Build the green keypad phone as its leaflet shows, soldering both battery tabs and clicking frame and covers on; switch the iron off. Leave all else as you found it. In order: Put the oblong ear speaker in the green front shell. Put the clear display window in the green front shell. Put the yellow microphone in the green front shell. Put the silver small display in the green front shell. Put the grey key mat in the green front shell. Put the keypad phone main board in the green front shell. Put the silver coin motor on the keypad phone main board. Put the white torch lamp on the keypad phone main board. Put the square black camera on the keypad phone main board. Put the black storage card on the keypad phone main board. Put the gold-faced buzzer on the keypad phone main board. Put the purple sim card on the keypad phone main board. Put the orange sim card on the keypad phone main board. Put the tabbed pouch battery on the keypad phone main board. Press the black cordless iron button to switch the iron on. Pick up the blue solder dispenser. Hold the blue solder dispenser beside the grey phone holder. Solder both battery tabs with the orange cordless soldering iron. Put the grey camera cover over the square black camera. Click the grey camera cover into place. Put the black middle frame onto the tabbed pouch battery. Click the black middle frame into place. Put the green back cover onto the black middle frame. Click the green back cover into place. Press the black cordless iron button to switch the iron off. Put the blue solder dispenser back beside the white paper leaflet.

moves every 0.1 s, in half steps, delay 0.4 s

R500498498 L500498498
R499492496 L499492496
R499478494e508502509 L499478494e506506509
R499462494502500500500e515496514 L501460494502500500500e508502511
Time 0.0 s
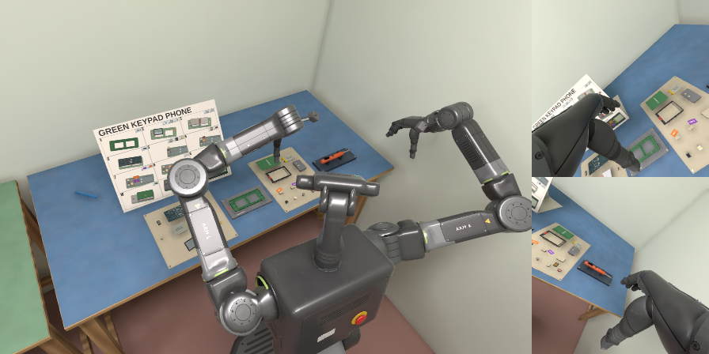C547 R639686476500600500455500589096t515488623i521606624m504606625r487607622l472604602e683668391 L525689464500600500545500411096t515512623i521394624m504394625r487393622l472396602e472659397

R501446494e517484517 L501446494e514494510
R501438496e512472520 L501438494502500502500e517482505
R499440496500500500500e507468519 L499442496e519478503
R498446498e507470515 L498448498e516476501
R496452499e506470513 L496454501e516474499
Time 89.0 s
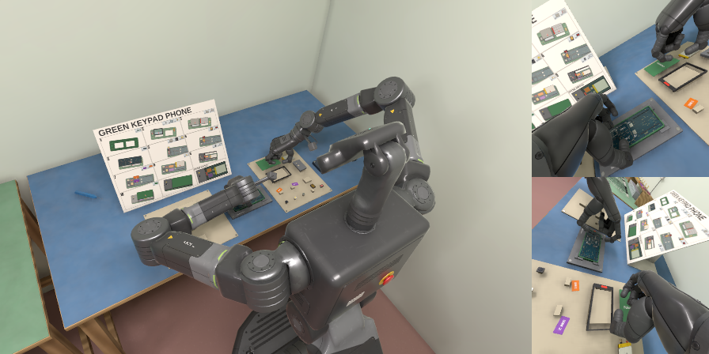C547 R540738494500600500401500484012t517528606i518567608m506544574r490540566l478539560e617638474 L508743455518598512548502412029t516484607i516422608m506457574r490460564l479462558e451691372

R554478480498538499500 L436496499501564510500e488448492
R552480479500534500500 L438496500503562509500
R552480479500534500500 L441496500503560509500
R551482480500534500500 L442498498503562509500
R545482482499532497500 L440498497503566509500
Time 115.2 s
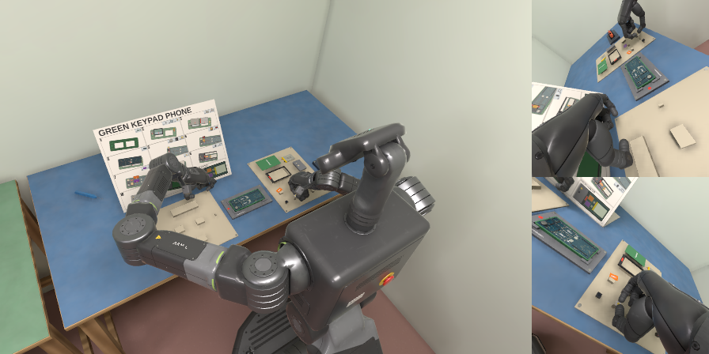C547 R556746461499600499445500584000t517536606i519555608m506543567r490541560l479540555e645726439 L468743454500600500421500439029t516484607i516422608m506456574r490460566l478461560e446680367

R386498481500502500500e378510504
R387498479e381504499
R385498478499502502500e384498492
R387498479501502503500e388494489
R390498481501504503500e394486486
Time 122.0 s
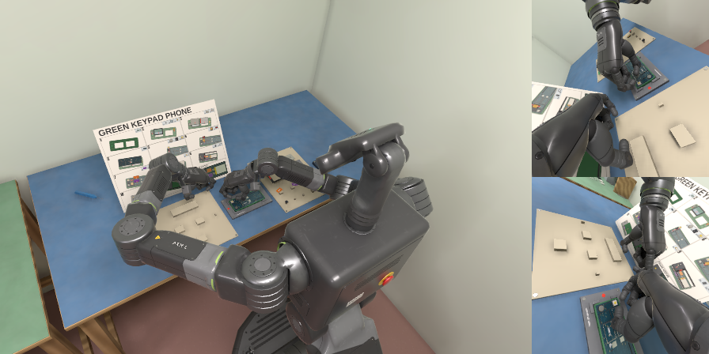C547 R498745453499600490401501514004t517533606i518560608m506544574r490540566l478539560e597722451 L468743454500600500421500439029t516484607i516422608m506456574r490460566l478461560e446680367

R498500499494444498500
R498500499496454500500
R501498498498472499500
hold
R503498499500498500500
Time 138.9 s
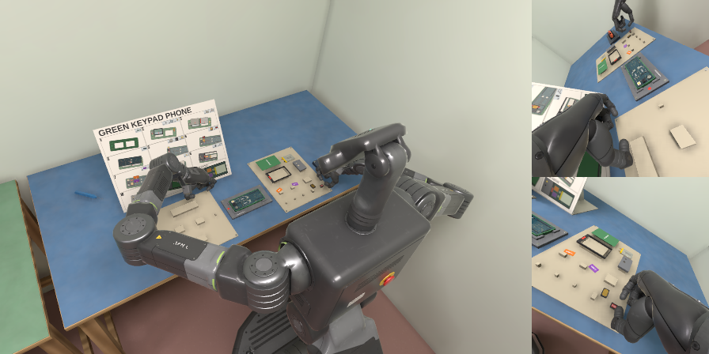C547 R585747480485598491445500584005t518532606i518562608m507544574r490541566l478539560e677704430 L468743454500600500421500439029t516484607i516422608m506456574r490460566l478461560e446680367

R498498496
hold
R497498498
hold
hold
hold
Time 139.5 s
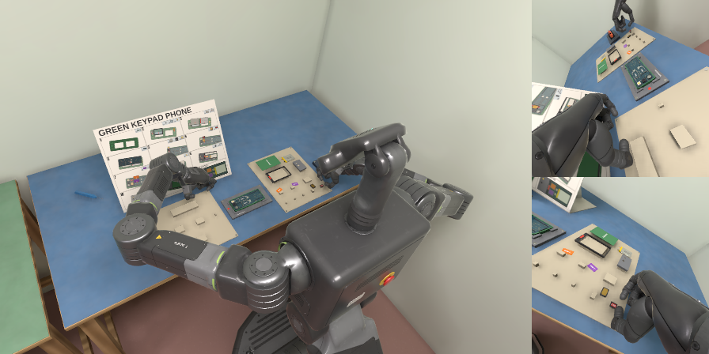C547 R585747479486599491446500584005t518532606i518562608m507544574r490541566l478539560e677704430 L468743454500600500421500439029t516484607i516422608m506456574r490460566l478461560e446680367

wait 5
R496508495
R495516492
R495520492
R498514496
R498508499
hold
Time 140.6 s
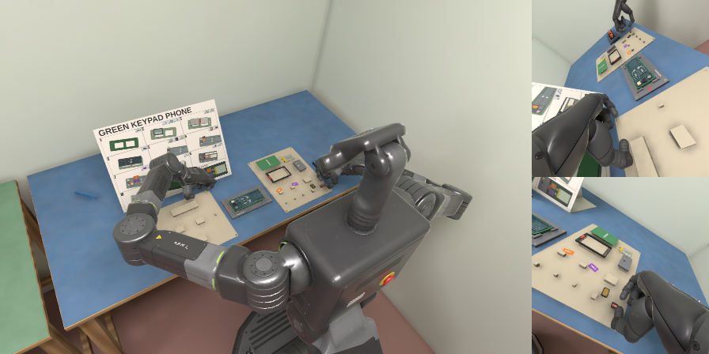C547 R584748479486599491446500584005t518532606i518562608m507544574r490541566l478539560e676705430 L468743454500600500421500439029t516484607i516422608m506456574r490460566l478461560e446680367

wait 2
Rt500505500i501495500
hold
Ri501495500
Ri500495500
Rt500499499i500498499
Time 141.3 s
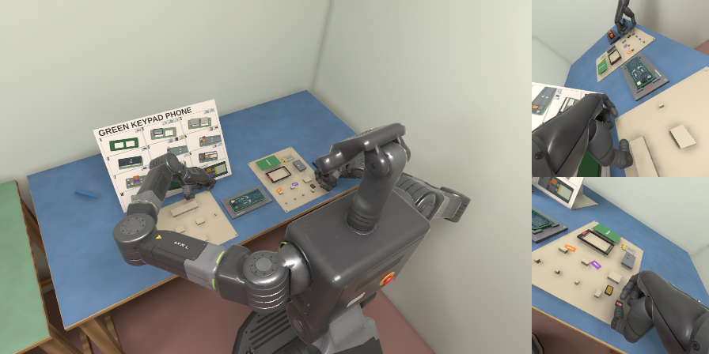C547 R584751479486599491446500584005t518532606i518562608m507544574r490541566l478539560e675707429 L468743454500600500421500439029t516484607i516422608m506456574r490460566l478461560e446680367

Rt500500498i500498498m500500497r500500497l501500497
hold
Rt500504498i500497499m500500497r500500497
Rt500503499i500498500m500500497r500500497l500500498
Rr500501498l500501498
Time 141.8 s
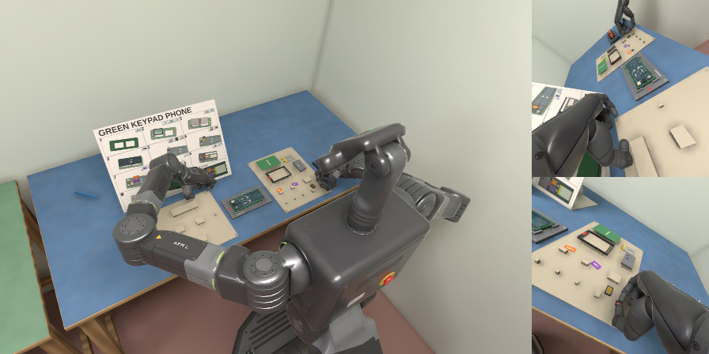C547 R584750479486599491446500584000t518536607i519556608m507544574r490541566l478539560e675707429 L468743454500600500421500439029t516484607i516422608m506456574r490460566l478461560e446680367

hold
R499498497
R499492497
R499486497
R500478500
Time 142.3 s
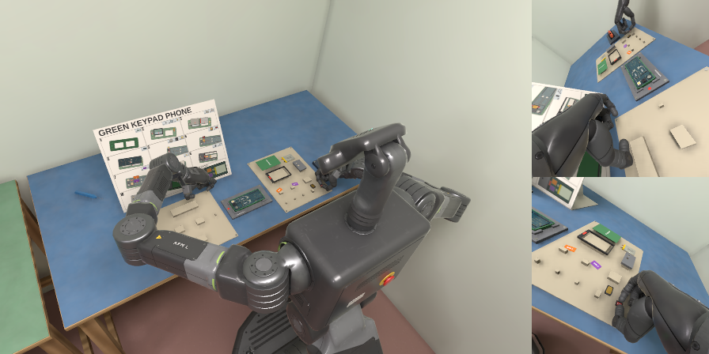C547 R584750479486599491446500584000t517535606i519556608m507544569r490541561l479539555e675707429 L468743454500600500421500439029t516484607i516422608m506456574r490460566l478461560e446680367

R500476500
hold
hold
hold
R478490493
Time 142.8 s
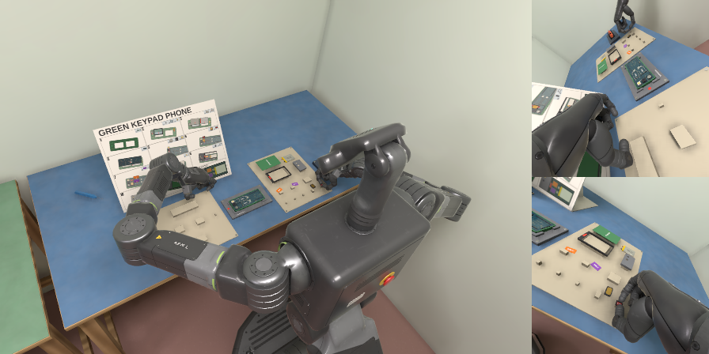C547 R584749478486599491446500584000t517536606i519556608m507544569r490541561l479540555e676706430 L468743454500600500421500439029t516484607i516422608m506456574r490460566l478461560e446680367

R455484485
R423484476
R404492469
R388496463500498500500
R384496463
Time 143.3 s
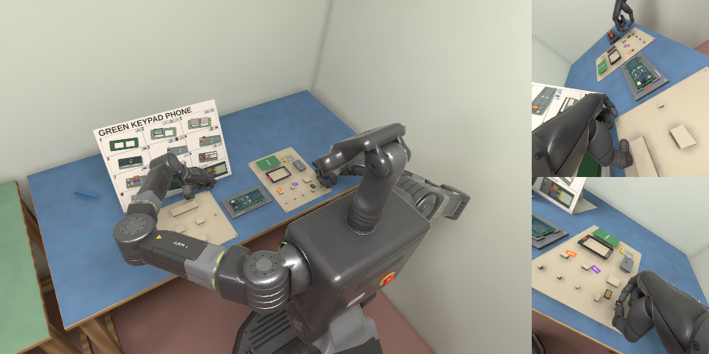C547 R581746478486599491446500584000t517536606i519556608m507544569r490541561l479540555e675706431 L468743454500600500421500439029t516484607i516422608m506456574r490460566l478461560e446680367

R381498463
R382498462
R382498462
R385498461
R385498464502498501500
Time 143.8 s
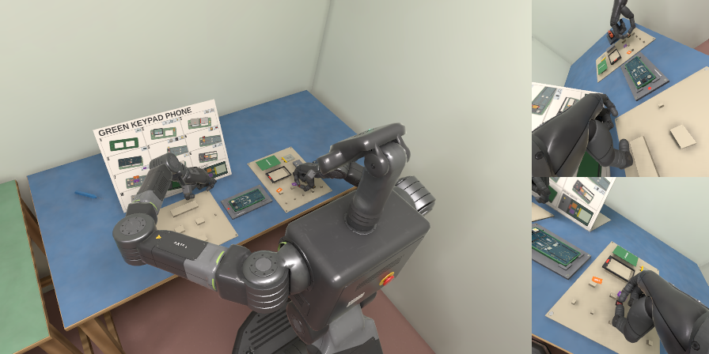C547 R557745471486599491445500584000t517536606i519556608m507544569r490541561l479540555e654722438 L468743454500600500421500439029t516484607i516422608m506456574r490460566l478461560e446680367

R385498461
R385498464
R388498463t501501500i501497498e391498496
R399500468e410482511
R414504471e426478514
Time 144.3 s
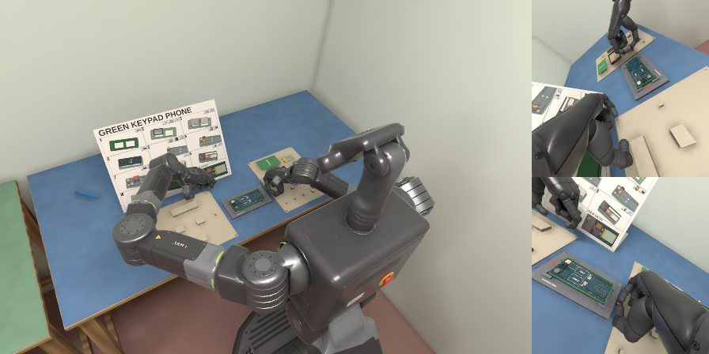C547 R529745462486599491445500583000t517536606i519556608m507544569r490541561l479540555e623732440 L468743454500600500421500439029t516484607i516422608m506456574r490460566l478461560e446680367

R439512480
R464520486
R484514495
hold
hold
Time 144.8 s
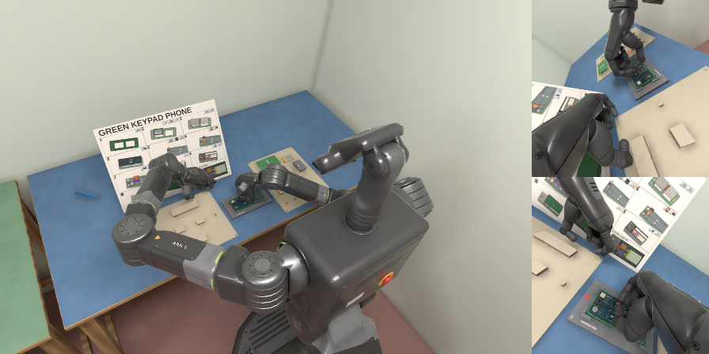C547 R504745455486599491444500583000t518535606i519555608m507544569r490541561l479540555e599730441 L468743454500600500421500439029t516484607i516422608m506456574r490460566l478461560e446680367

hold
hold
hold
R504498500
hold
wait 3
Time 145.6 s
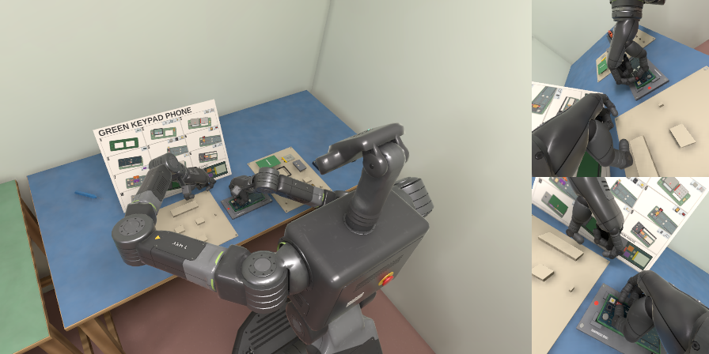C547 R501748454486599491444499583000t518535606i519555608m507544569r490541561l479540555e595730440 L468743454500600500421500439029t516484607i516422608m506456574r490460566l478461560e446680367

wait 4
R503498499503496495500
R504498500507494490500
R503498499505494492500
R503502499
hold
R503504499
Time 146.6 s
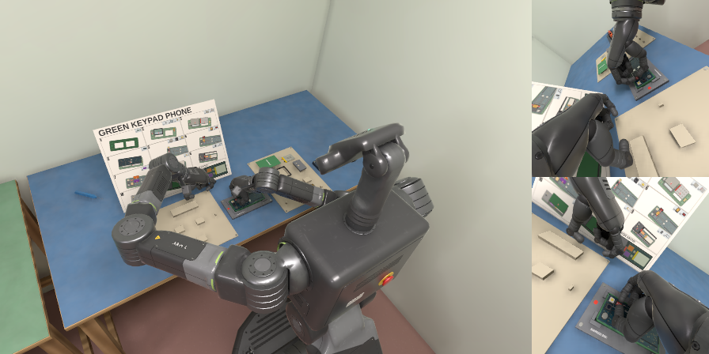C547 R501748454488599492443500582000t518535606i519555608m507544569r490541561l479540555e595730440 L468743454500600500421500439029t516484607i516422608m506456574r490460566l478461560e446680367

hold
hold
hold
Rt500502499i500499499
Rt500501500i500499500
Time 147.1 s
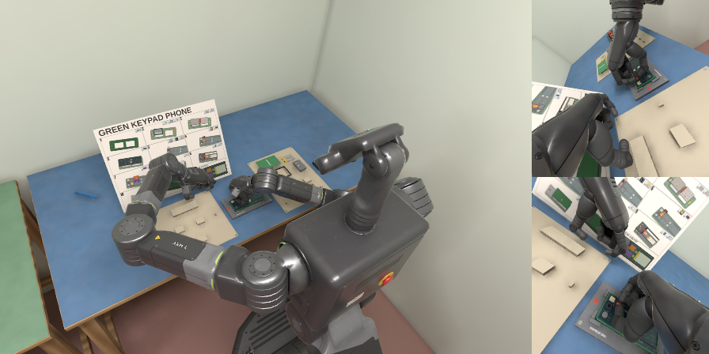C547 R501749454491599494442500581000t518535606i519555607m507544569r490541561l479540555e594730441 L468743454500600500421500439029t516484607i516422608m506456574r490460566l478461560e446680367

Rt500499500i500501500
Rt500498500
Rt500497500i500502500
Ri499504500m500500501r500500501l500500501
Rt500499500i499504500m500500503r500500502l500500502
Rt500501500m500500504l500499503
R503496499m500500502r500500502
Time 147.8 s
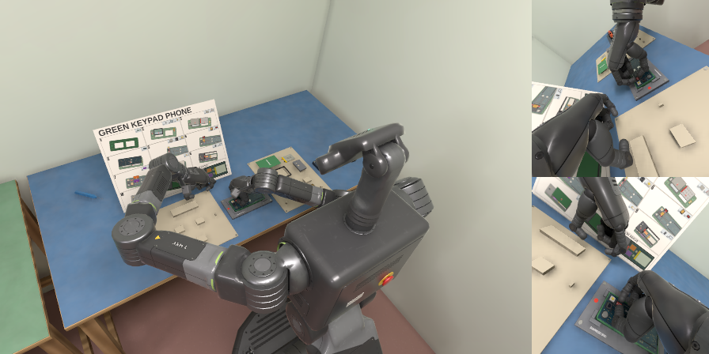C547 R501749454491599494442500581000t518534606i519556608m507544569r490541561l479540555e595730441 L468743454500600500421500439029t516484607i516422608m506456574r490460566l478461560e446680367

R503486499m499500502r500500502l500500502
R504476500m499500502l500500502
R508470503r499500502
R513474506m500500501
Rr500499501
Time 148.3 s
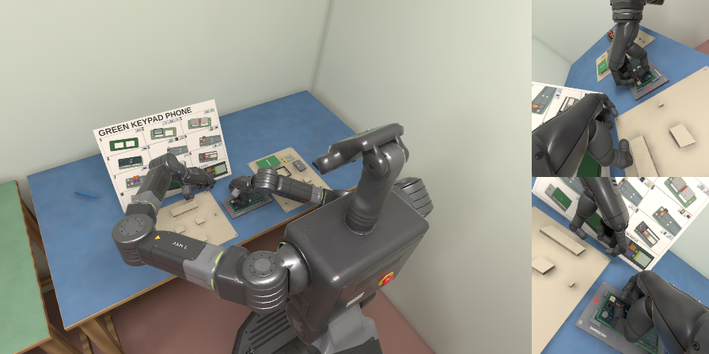C547 R501749454491599494442500581004t518533606i518560608m507543572r490541563l479539557e595730441 L468743454500600500421500439029t516484607i516422608m506456574r490460566l478461560e446680367

R507492504
hold
hold
R501498498
hold
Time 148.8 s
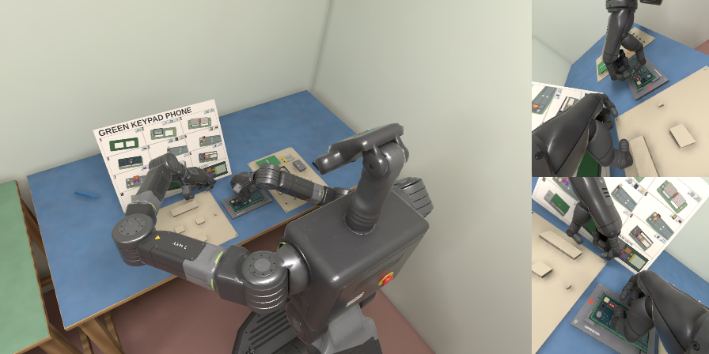C547 R503744455491599494442500581003t518534606i518561608m506543574r490541565l478539560e594729442 L468743454500600500421500439029t516484607i516422608m506456574r490460566l478461560e446680367

hold
R501498498
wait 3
R523496508500486500500t500497500i500503500
R547494516501470498500
R577494528503452499500
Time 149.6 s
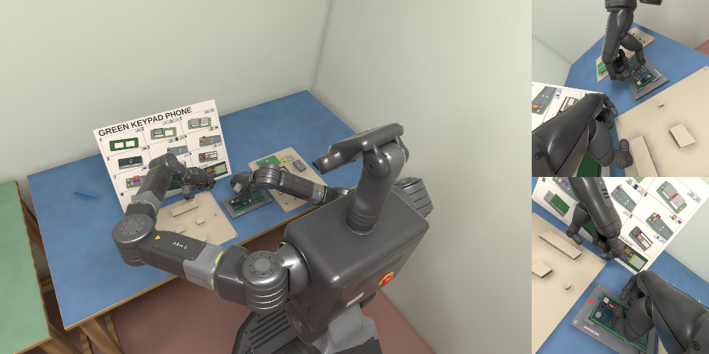C547 R502744455491599494442500581003t518534606i518561608m506543574r490540566l478539560e594729442 L468743454500600500421500439029t516484607i516422608m506456574r490460566l478461560e446680367

R597496534504440498500e622474551
R610500540504432498500e640460553
R613500540502430497500
R613500540501428498500
R614500541503428499500
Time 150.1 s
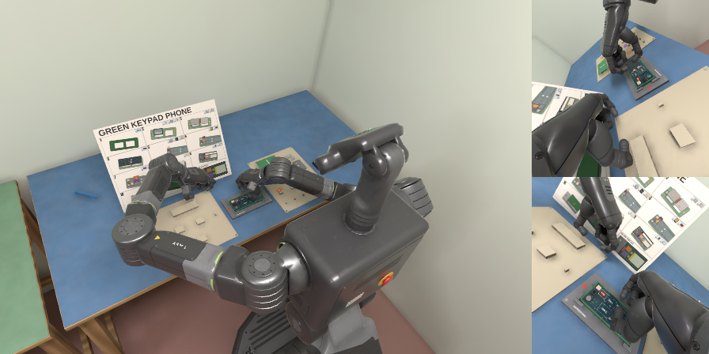C547 R512743458493600493426499567007t518531606i518563608m506543574r490540566l478539560e603728446 L468743454500600500421500439029t516484607i516422608m506456574r490460566l478461560e446680367

R614500541503428499500
R614500541503428499500
R613498542503426499500
R611498541503428502500
R604500539503434502500
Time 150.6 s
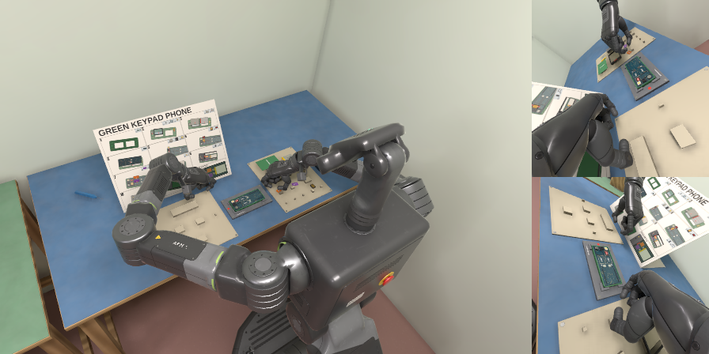C547 R539744468499600494401500515008t518531606i518564608m506543574r490540566l478539560e635716456 L468743454500600500421500439029t516484607i516422608m506456574r490460566l478461560e446680367

R594504532502440501500
R573510523502450501500
R551514517500464500500
R528512509501480498500
R512504503
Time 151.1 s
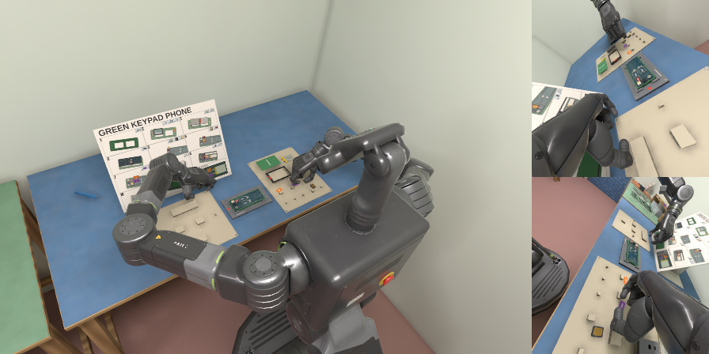C547 R565744477501600498409500460008t518531606i518564608m506543574r490540566l478539560e653703457 L468743454500600500421500439029t516484607i516422608m506456574r490460566l478461560e446680367

hold
hold
hold
hold
hold
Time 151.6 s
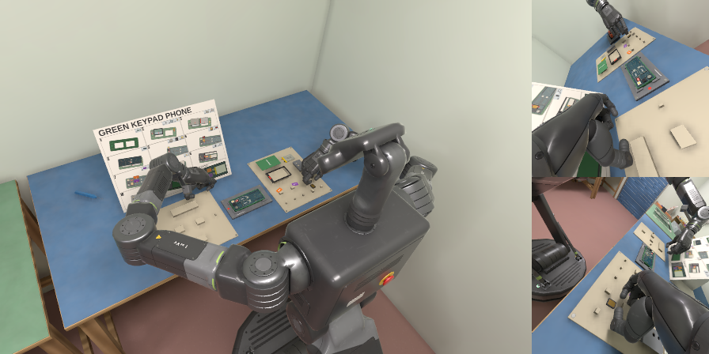C547 R574747481501600499419500441008t518531606i518564608m506543574r490540566l478539560e655701457 L468743454500600500421500439029t516484607i516422608m506456574r490460566l478461560e446680367

hold
R499498497
hold
R502504494
R503516488
R504524486
R504524491
R503518495
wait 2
R498498499
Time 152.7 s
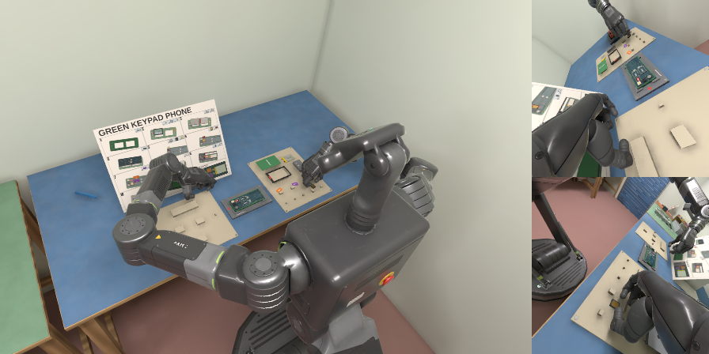C547 R574750479501600499419500441008t518531606i518564608m506543574r490540566l478539560e655702456 L468743454500600500421500439029t516484607i516422608m506456574r490460566l478461560e446680367

hold
Rt500502500i500498500
Rt500505500i500495500
hold
Ri501495500
Rt500498499i500499499
Rt500501498i500497498m500500498r500500498l501500498
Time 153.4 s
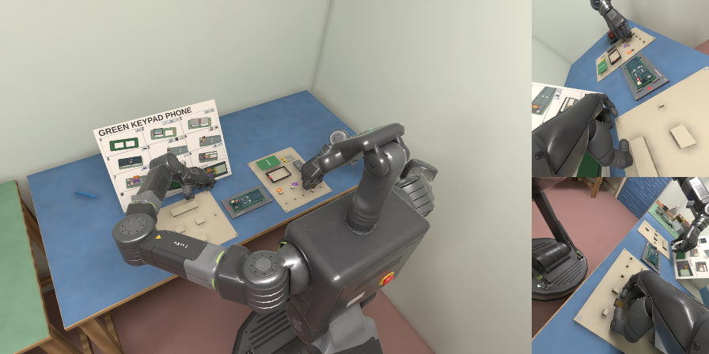C547 R574752479501600499419500441007t518531606i518563608m506543574r490540566l478539560e656702455 L468743454500600500421500439029t516484607i516422608m506456574r490460566l478461560e446680367

Rm500500497r500500497
Rt500503499m500500497r500500497l501500497
Ri500497499m500500497r500500497
Rm500500497r500500497l500500498
Rm500500497l500500498
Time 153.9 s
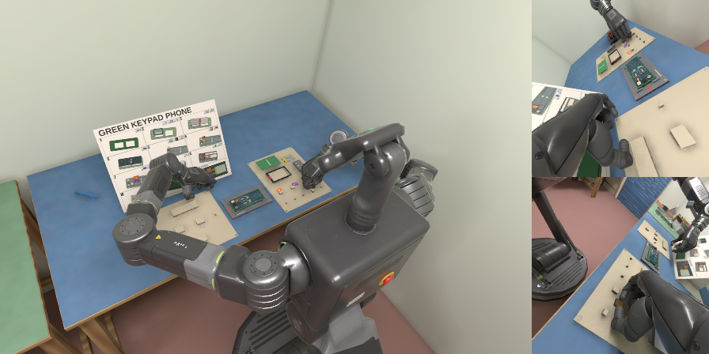C547 R574752479501600499419500441003t518533606i518559608m506543573r490540565l479539559e656702455 L468743454500600500421500439029t516484607i516422608m506456574r490460566l478461560e446680367

Rr500501498l500501498
R501494498
R501486498
R501474498m500501499r499501499
R499468497
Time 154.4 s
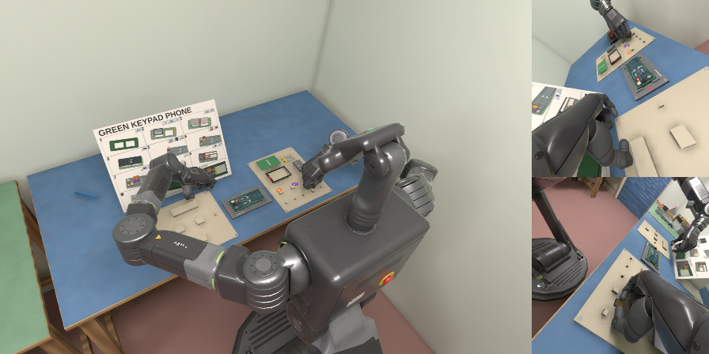C547 R574752479501600499419500441003t518533606i518559608m506543568r490540561l479539555e656702455 L468743454500600500421500439029t516484607i516422608m506456574r490460566l478461560e446680367

R499470497
hold
hold
hold
R482490491500502500500
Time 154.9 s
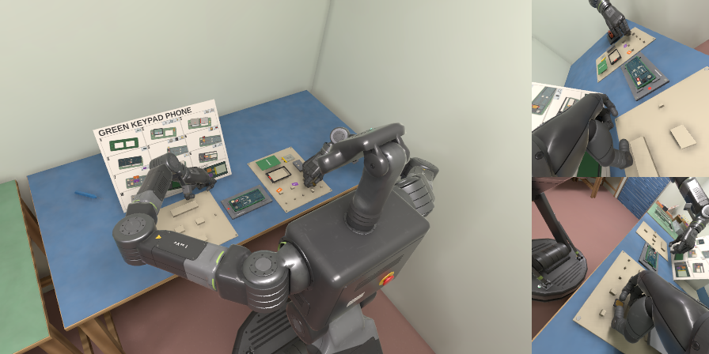C547 R574749479501600499419501441003t518533606i518559608m506544567r490542559l479540554e656701456 L468743454500600500421500439029t516484607i516422608m506456574r490460566l478461560e446680367

R461484482
R434484469500502500500
R417492463500502500500
R403496454500504500500
R401496455
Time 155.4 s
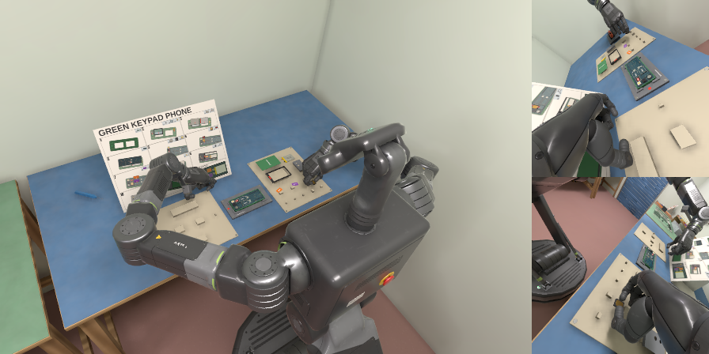C547 R573746478501600499419500442003t518533606i518559608m506544566r490542559l479540554e656701456 L468743454500600500421500439029t516484607i516422608m506456574r490460566l478461560e446680367

R399496454500504500500
R399498454
R399498454500504500500
R398498455502504501500
R399498454502504501500
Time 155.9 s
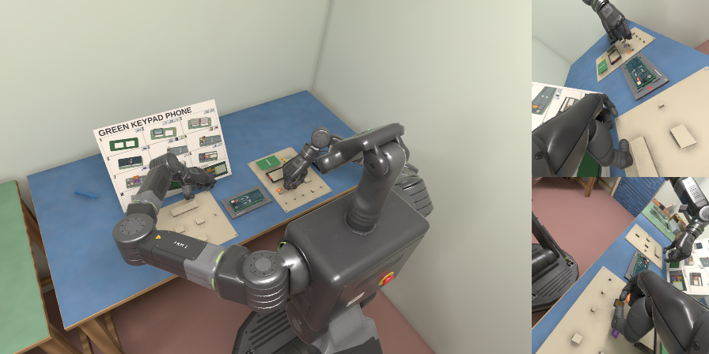C547 R552745469502600499418501443003t518533606i518559608m506544566r490542559l479540554e642707460 L468743454500600500421500439029t516484607i516422608m506456574r490460566l478461560e446680367

R399498454501504503500
R401498455
R404498457500504500500
R413500461
R429504466
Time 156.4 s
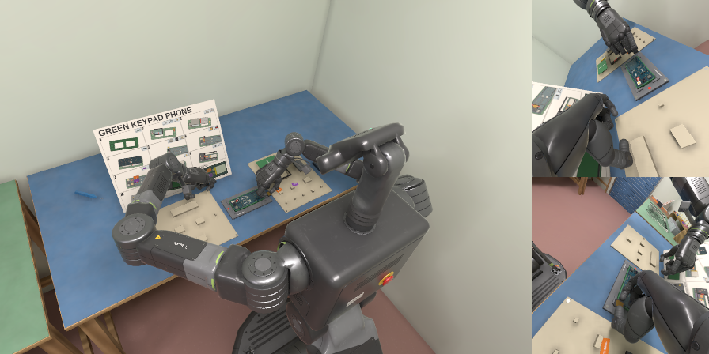C547 R527745459502600499416501446003t518533606i518559608m506544566r490542559l479540554e621713461 L468743454500600500421500439029t516484607i516422608m506456574r490460566l478461560e446680367

R450510477501502503500
R469514485
R487510491
hold
hold
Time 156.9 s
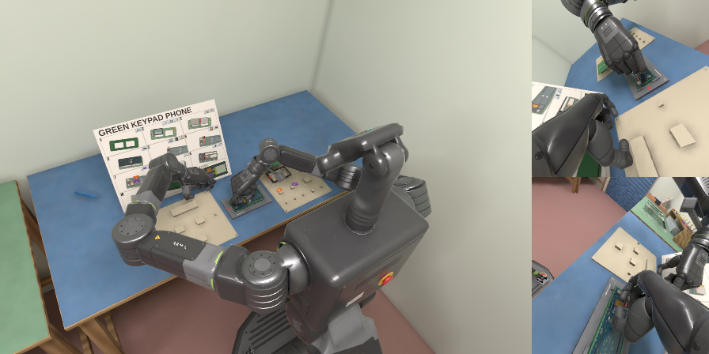C547 R506745450502600498415501448003t518533606i518559608m506544566r490542559l479540554e600714459 L468743454500600500421500439029t516484607i516422608m506456574r490460566l478461560e446680367

R503498499
hold
hold
hold
R504498500
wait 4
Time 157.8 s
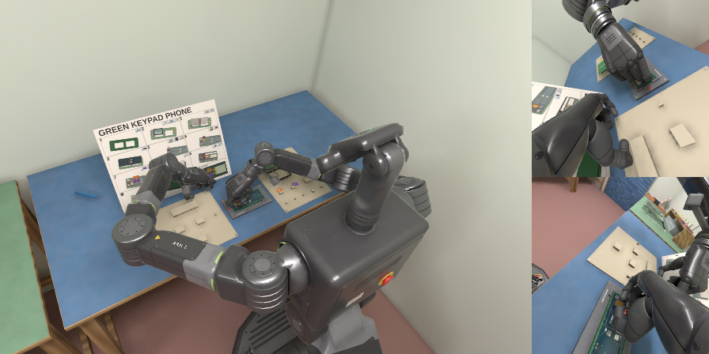C547 R503747448501600499414500448003t518533606i518559608m506544566r490542559l479540554e597715458 L468743454500600500421500439029t516484607i516422608m506456574r490460566l478461560e446680367

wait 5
R503500499
R504502500498500499500
hold
R503502499
R501502498
hold
hold
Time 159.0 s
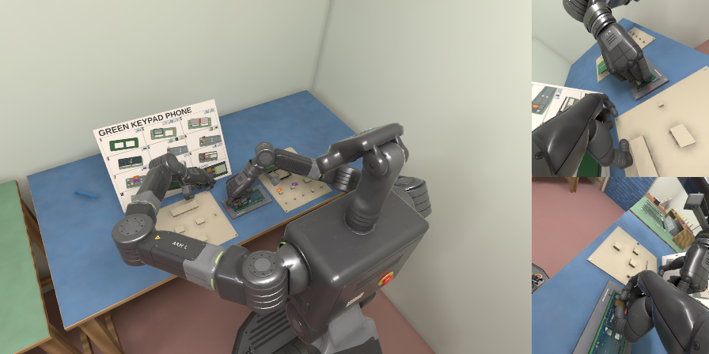C547 R503748449501600498414500448003t518533606i518559608m506544566r490542559l479540554e597715458 L468743454500600500421500439029t516484607i516422608m506456574r490460566l478461560e446680367

hold
R503498499t500501499i500499499
Rt500500499i500499500
Rt500499500i500501500
Rt500498500i500502500
R502490501
